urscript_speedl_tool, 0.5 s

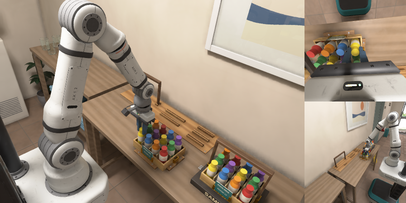R -8 688 737, 0 100 0, -70 0 72, 23. Base. Camera 793, 3 58 81, 100 -6 0

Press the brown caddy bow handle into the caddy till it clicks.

speedl(in_tool([0.000, 0.000, -0.011, 0.00, 0.00, 0.00]), a=5)
rq_move(178)
set_base([0.000, 0.000, 0.000])
